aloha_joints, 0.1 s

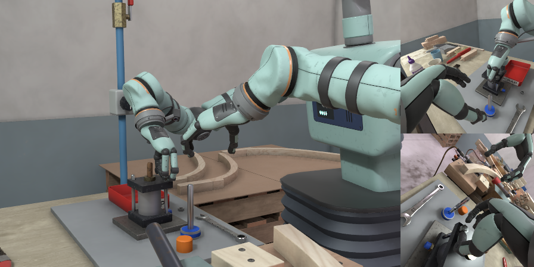R joints 65 26 -35 86 113 -104 -8, 501 -2 112, 0 0 -100, -12 99 0, 13, tips 14 20 91, 16 55 92, 6 37 59. L joints 54 76 -36 130 91 -61 85, 449 130 200, -11 -56 -82, -98 20 0, 60, tips 12 -3 105, 20 -75 105, 6 -76 105. Torso joints 223. Base. Camera 705 865 346, -30 -94 -15, -95 31 0
[0.947, 1.320, -0.631, 2.269, 1.590, -1.059, 1.487, 0.75, 0.012, -0.003, 0.105, 0.020, -0.075, 0.105, 0.006, -0.076, 0.105, 1.132, 0.451, -0.604, 1.495, 1.972, -1.808, -0.133, 0.16, 0.014, 0.020, 0.091, 0.016, 0.055, 0.092, 0.006, 0.037, 0.059, 0.223, 0.000, 0.000, 0.000]

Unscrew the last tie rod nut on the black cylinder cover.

[0.947, 1.320, -0.631, 2.269, 1.589, -1.059, 1.487, 0.75, 0.012, -0.002, 0.105, 0.020, -0.075, 0.105, 0.006, -0.076, 0.105, 1.130, 0.453, -0.605, 1.501, 1.963, -1.802, -0.119, 0.14, 0.014, 0.023, 0.091, 0.015, 0.056, 0.092, 0.006, 0.037, 0.061, 0.223, 0.000, 0.000, 0.000]
